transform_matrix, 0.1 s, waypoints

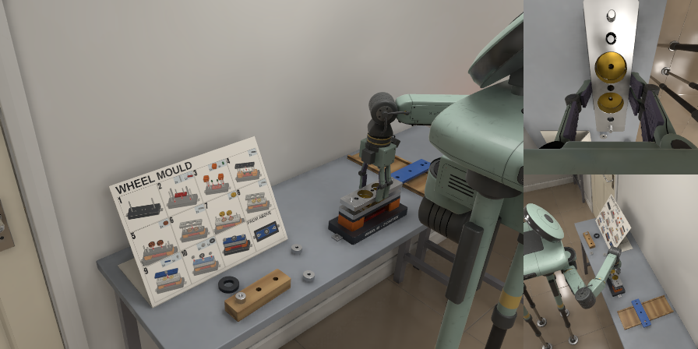R 524 -102 113, 0 0 -100, -100 0 0, 58. Base. Camera -223 896 865, 67 -54 -50, -62 -78 0
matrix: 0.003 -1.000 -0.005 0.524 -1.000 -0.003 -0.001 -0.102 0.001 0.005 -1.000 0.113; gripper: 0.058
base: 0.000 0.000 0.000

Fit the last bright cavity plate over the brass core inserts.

matrix: 0.000 -1.000 0.004 0.524 -1.000 0.000 0.014 -0.102 -0.014 -0.004 -1.000 0.114; gripper: 0.048
